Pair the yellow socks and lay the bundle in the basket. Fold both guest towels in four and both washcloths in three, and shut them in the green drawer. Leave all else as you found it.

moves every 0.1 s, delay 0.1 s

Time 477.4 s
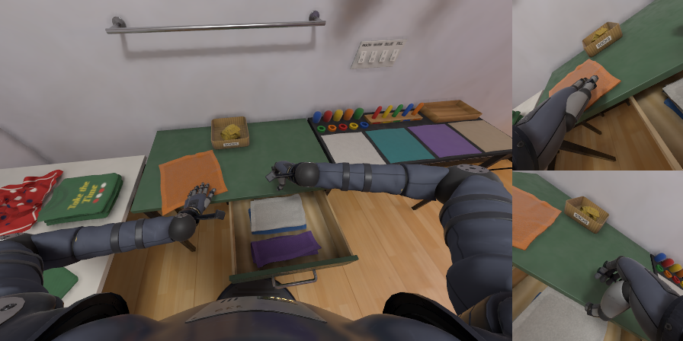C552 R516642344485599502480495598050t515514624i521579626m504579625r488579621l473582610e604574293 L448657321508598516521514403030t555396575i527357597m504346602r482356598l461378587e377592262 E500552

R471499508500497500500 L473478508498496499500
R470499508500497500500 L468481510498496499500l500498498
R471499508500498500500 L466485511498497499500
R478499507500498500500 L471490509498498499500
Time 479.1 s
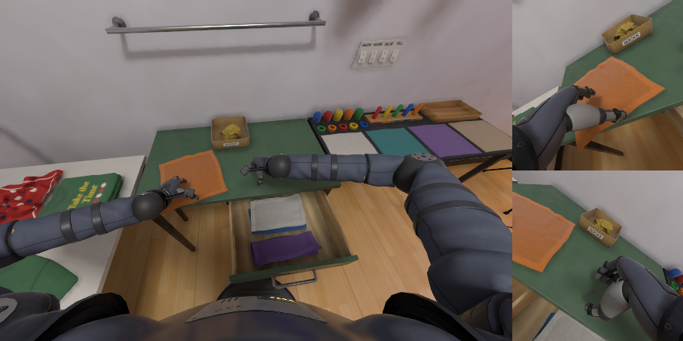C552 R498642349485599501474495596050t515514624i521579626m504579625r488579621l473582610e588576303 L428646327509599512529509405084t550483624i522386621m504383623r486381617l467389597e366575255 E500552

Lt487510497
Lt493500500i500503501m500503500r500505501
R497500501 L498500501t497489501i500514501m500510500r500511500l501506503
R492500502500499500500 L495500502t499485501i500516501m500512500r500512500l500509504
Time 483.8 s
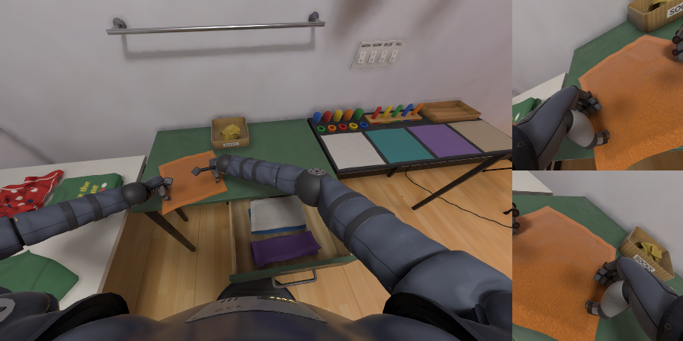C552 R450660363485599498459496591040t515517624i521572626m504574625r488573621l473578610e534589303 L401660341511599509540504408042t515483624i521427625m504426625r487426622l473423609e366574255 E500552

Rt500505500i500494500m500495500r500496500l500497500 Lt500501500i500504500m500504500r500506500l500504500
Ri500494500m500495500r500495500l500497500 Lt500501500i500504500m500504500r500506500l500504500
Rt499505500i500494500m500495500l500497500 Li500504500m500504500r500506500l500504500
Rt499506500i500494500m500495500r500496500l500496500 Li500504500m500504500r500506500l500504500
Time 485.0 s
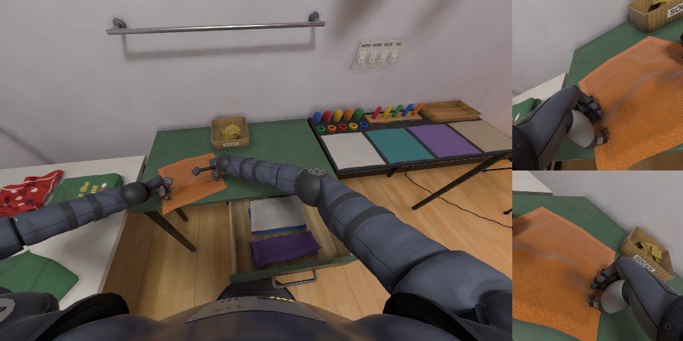C552 R450660363485599498459496591012t516528625i521553626m504558625r488558621l472563610e534589303 L401660341511599509540504408028t515484624i521442625m504440625r487446622l472440610e366574255 E500552

Rt499501500m500496501r499496500l500494500 Li500506500m500504500r500506500l500506500
Rm500496500r500495500l500494499 Li500506499m500504500l500506500
Ri500498499m500495500r500495500l500494499 Li500506498m500504500l501505500
Rm500495500r500495500l500494500 Li500505499m500503501
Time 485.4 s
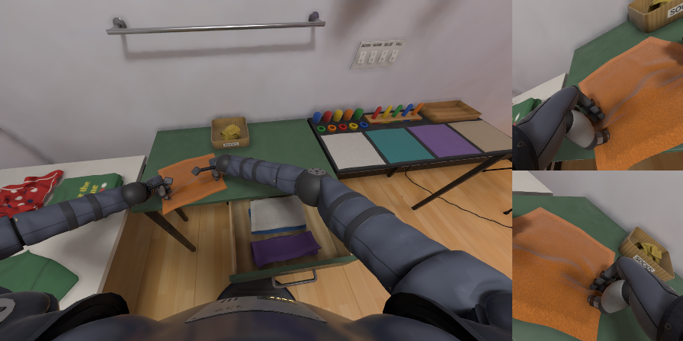C552 R450659363485599498459496591009t515528625i521551626m504553625r487553621l472556609e534589303 L401660341511599509540504408022t515484624i521449626m504446625r487452622l472448610e366574255 E500552

R501505499r500496500l501495500 Lm500503501
Rt500510498i499495498m500499499l501497500 Lm500504501
Rt502524493i499488496m500497498 Lm500504500
Rt504535486i498482492m500493496 Lt500487499m499500500
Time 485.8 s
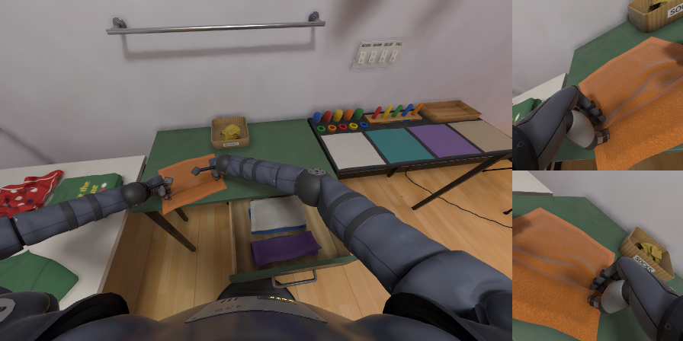C552 R450659363485599498459496591007t515528625i521551625m504549625r487547621l473549609e534589303 L401660341511599509540504408017t515484624i521453624m505450625r487453622l473451610e366574255 E500552

Rt505537483i497480490m501491495 Lt502473495i499508497m500502498
Rt505536483i497481490m501490495 Lt503462489i498515493m500506496
Lt504465487i498517491m501509496
Lt503468487
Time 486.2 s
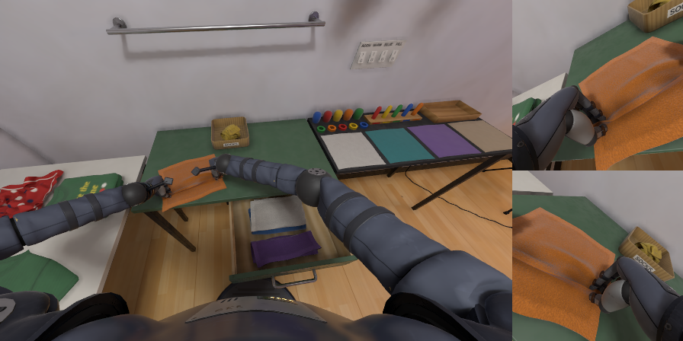C552 R450659363485599498459496591001t515534624i521549625m505550625r488547621l473549609e534589303 L401660341511599509540504408001t516470623i521454624m504454623r487453622l473451610e366575255 E500552

Lt503467486m501509497
Lm500509496
hold
Lt503467486
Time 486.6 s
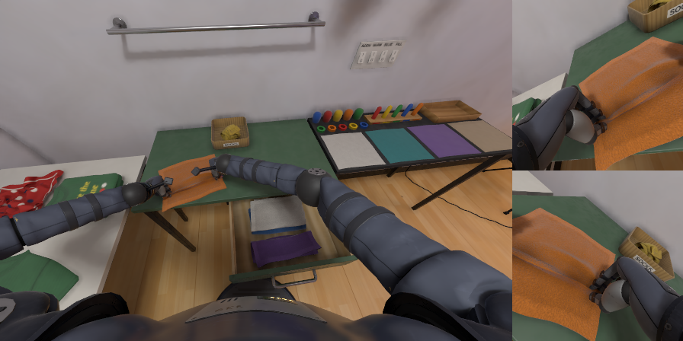C552 R450659363485599498459496591001t514534624i521549625m504550625r488547621l473549609e534589303 L401660341511599509540504408000t516468623i521453625m503455624r487454621l473451610e366574255 E500552

hold
hold
Lt503467485
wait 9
R501503500 L499503500
R501498500e500494500 L499497500e500494500
R501490501m501489495e499486499 L499489500e500486500
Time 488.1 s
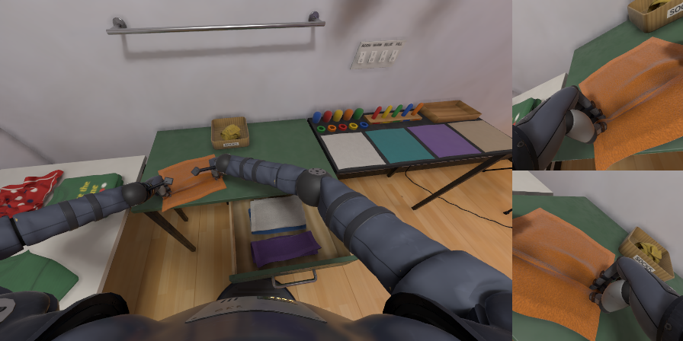C552 R450659362485599498459496591001t514534624i521549625m504550625r488547621l473549609e534589303 L402660341511599509540504408000t516468624i521452625m503455624r487454622l473451610e366575255 E500552

R500481500500500500500i497480490e499480500 L499480500e500479500
R500474499e502477501 L500474499e499476499
R501474499e502477501 L500474499e499477499
R501477500t505536483e501478500 L500477500e500478500
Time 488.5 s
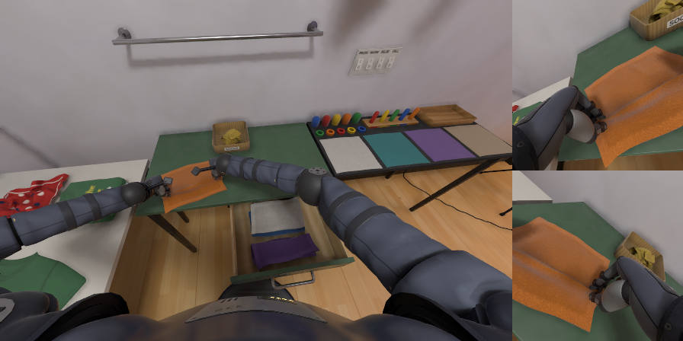C552 R450659362485599498459496591001t515534624i522548625m506550626r487547621l473549609e534590303 L401659340511599509540504408000t516467624i521452625m503455624r487453622l473451610e366575255 E500552

R500479501m499488494e500479500 L500480500e500479500
R500480501e500480500 L500480500e500480500
R500480500e500480500 L501480500e500481500
R501481499e500480500 L501481500e500481500
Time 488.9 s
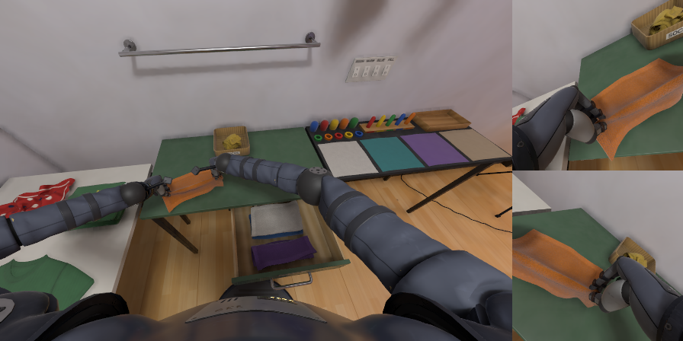C552 R450659362485599498459496591000t515534624i522548625m506550626r487547621l473549609e535588303 L401659340511599509540504408000t516467624i521452625m503455624r487453622l473451610e366574254 E500552

R501482499e499480499 L501482499e500481500
R500485500e497481498 L500485499e501481501
R500492500e497489498 L500492500e501489501
Le501497502
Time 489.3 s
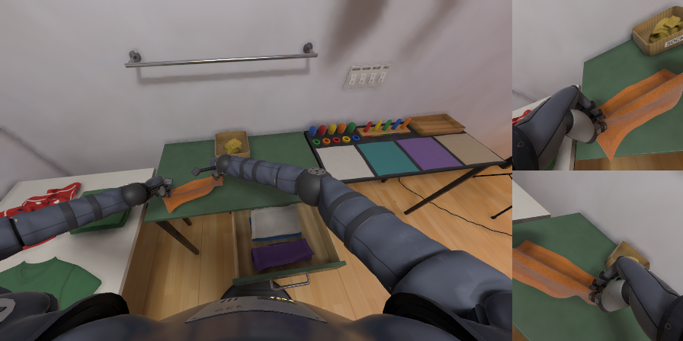C552 R450660362485599498460496591000t515534624i522548625m506550626r487547621l473549609e534590303 L401660340511599509540504408000t516467624i521452625m503455624r487453622l473451610e366575255 E500552

hold
hold
hold
hold
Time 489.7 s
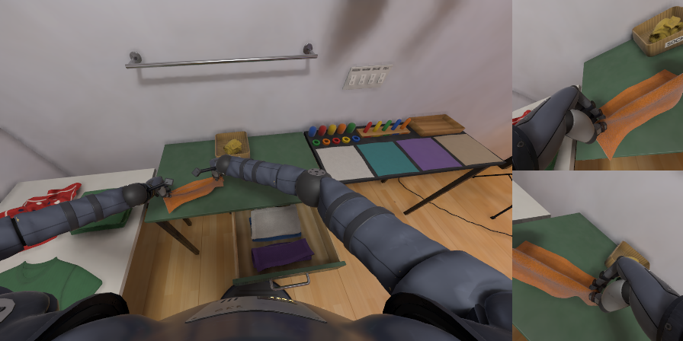C552 R450661362485599498459496591000t515534624i522548625m506550626r487547621l473549609e534589302 L402661340511599509540504408000t516467624i521452625m503455624r487453622l473451610e366574255 E500552

hold
R501498499 L500498499
R502496498 L501497499
R503494497 L503494498
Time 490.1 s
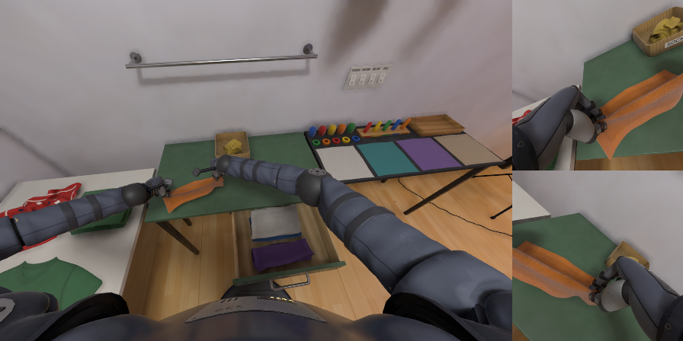C552 R451660362485599498459496591000t515534624i522548625m506550626r487547621l473549609e535589303 L402660340511599509540504408000t516467624i521452625m503455624r487453622l473451610e366574255 E500552

R505491495 L505491496
R507488493500501500500 L506488494
R509486492 L508485493500501499500
R511483490500501499500 L510483492
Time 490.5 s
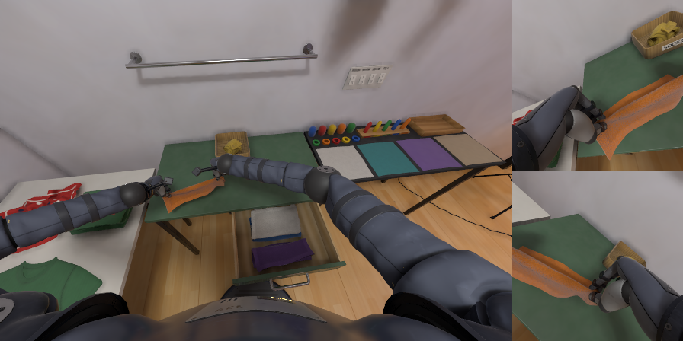C552 R453656359485599498460496592000t515534624i522548625m506550626r487547621l473549609e540589304 L404656338511599509540504408000t516467624i521452625m503455624r487453622l473451610e365573254 E500552

R514483488500501499500 L512483491500501500500
R517485486499502500500 L515485490500502500500
R520488485499502500500e526497503 L517488489
R522491484500502500500e527496502 L520491488500502500500
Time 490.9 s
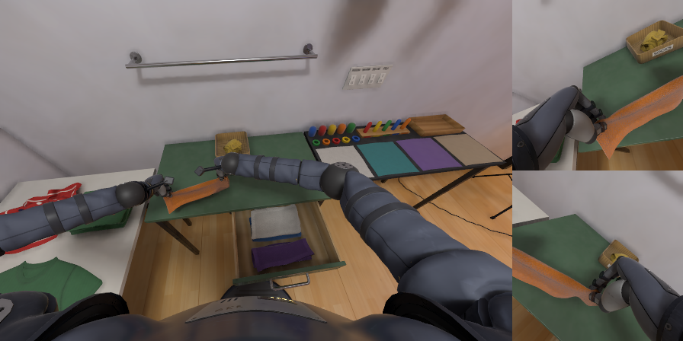C552 R460649354486599498463497593000t515534624i522548625m506550626r487547621l473549609e550587306 L410649334512599509538504407000t516467624i521452625m503455624r487453622l473451610e364570251 E500552

R524494484500502500500 L522493488500502500500
R525495484499502500500 L524495488500502500500
R527495484499502500500 L526495489499502500500
R529496484500502499500 L527496489499503500500
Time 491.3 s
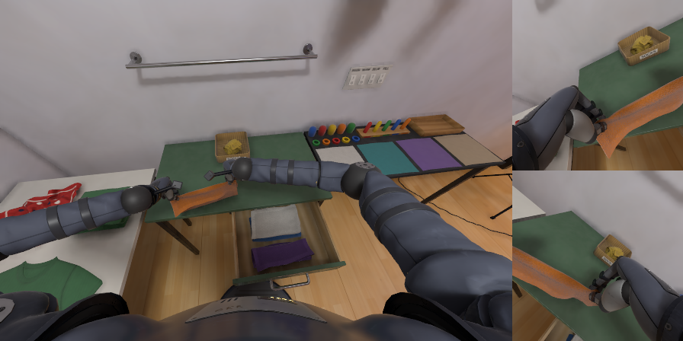C552 R470646347485599499466496594000t515534624i522548625m506550626r487547621l473549609e562587306 L420646329512599509535504406000t516467624i521452625m503455624r487453622l473451610e364571252 E500552

R530497485500502499500 L528496488500503500500
R530497485499502500500e530497494 L528497488500502500500
R530497484499502500500e530496493 L529497489500502500500
R530498484500502500500e529498490 L529498489500503500500
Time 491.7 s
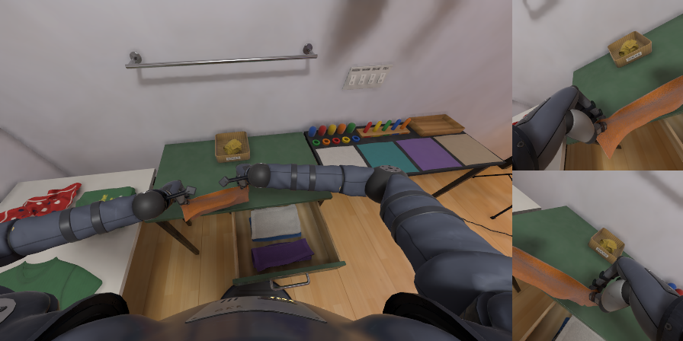C552 R484644340486599499469496595000t515534624i522548625m506550626r487547621l473549609e576587303 L432645324512599508531504405000t517467624i521452625m503455624r487453622l473451610e366575255 E500552

R530499485500502500500e528499488 L529499489
R530500485500502500500e527498488 L528499489500502500500
R530500485500502500500 L528500488500503500500e512514514
R529500485500502500500 L528500488e514515515
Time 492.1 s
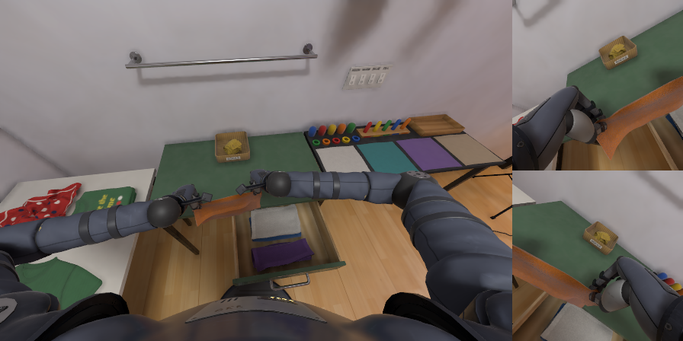C552 R497644333485599500472496596000t515534624i522548625m506550626r487547621l473549609e589586298 L445644319513599508528504404000t517467624i521452625m503455624r487453622l473451610e371582261 E500552

R529501485499502500500 L529500489500502500500e516517514
R530502484500502500500 L529501489500502500500e518519513
R529502485500502499500 L527502489500502500500e518518512
R518501491 L517501492
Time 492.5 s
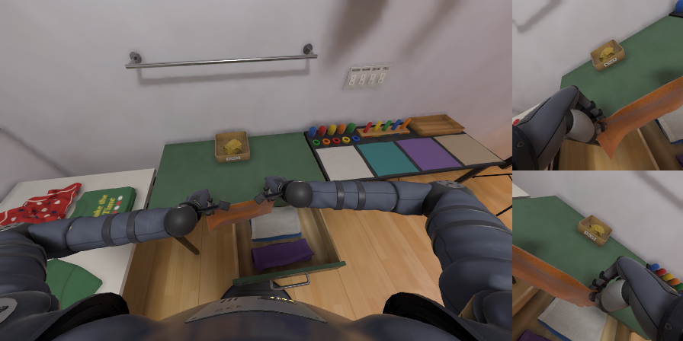C552 R512645326486599501476496597000t515534624i522548625m506550626r487547621l473549609e604584289 L459645313513599507524504403000t517467624i521452625m503456624r487453622l473451610e380591268 E500552

hold
R499500500500500500500
hold
hold
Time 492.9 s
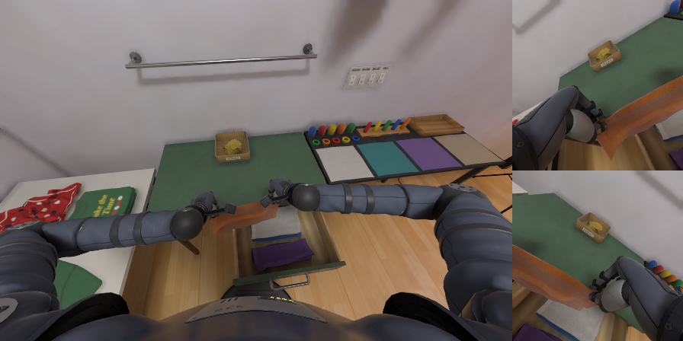C552 R513645325486599500476496597000t515534624i522548625m506550626r487547621l473549609e606584287 L461645313513599507524504403000t517467624i521452625m503456624r487453622l473451610e381592269 E500552

L501500500
hold
R501500501 L501500500
hold
